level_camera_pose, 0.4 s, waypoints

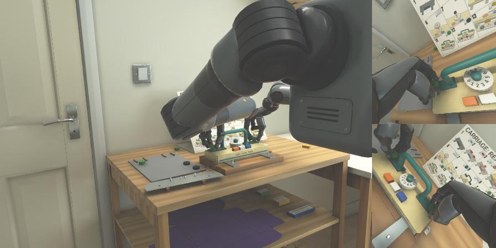R 271 279 1152, 1 100 -1, -76 2 65, 16, tips 16 32 123, 25 65 124, 6 65 123, -13 40 62. L 91 277 1058, -2 100 0, 72 1 -69, 16, tips 17 -31 123, 25 -62 123, 6 -65 123, -13 -40 62. Base. Camera 356, -1 18 98, 100 4 0
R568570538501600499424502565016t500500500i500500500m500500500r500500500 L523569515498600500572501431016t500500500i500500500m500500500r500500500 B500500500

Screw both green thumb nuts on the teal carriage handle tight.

R567569538501600499502501600001t504526489i499487496m500487495r500501495 L522569514499600500493500400001t503474489i499511496m500515495r500500496 B500500501
